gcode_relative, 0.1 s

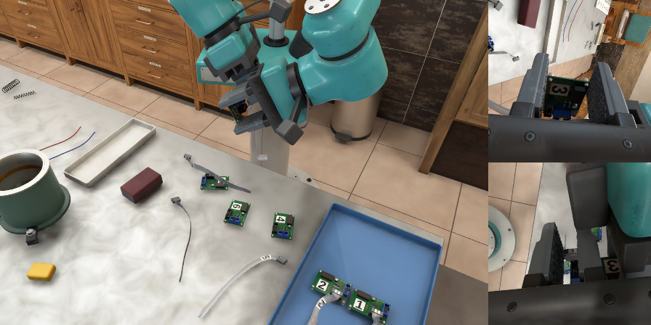R 652 29 1057, 14 56 -82, 99 -1 16, 16. L 710 0 1050, 6 -87 -49, -13 -49 86, 39. Camera 1184 95 1395, -72 -13 -68, -16 99 -1

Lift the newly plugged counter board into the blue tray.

T1 G91 G1 X2.3 Y0.2 Z0.2 A0.0 B0.0 C0.0 S7.5
T2 G91 G1 X0.0 Y0.0 Z0.0 A0.0 B0.0 C0.0 S26.0
